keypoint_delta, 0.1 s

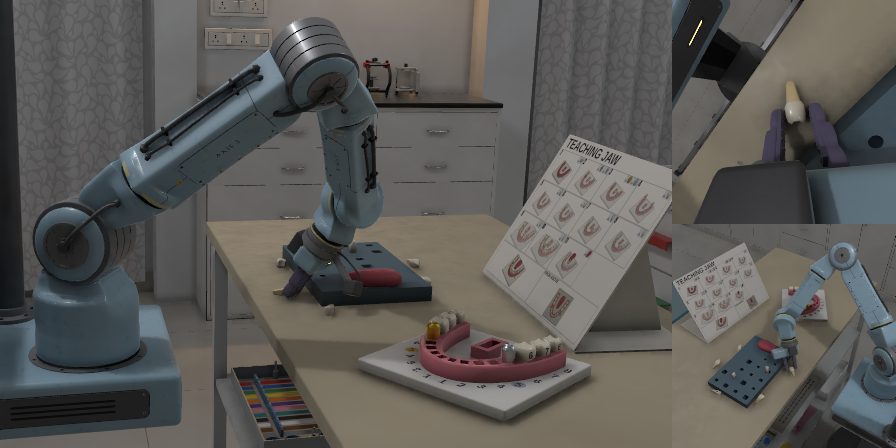R -59 477 1553, -50 85 18, 40 5 91, 26. Base. Camera 494, 1 23 97, 100 -3 0

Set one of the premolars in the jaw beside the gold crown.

R501500501503500508496500491 B500500500
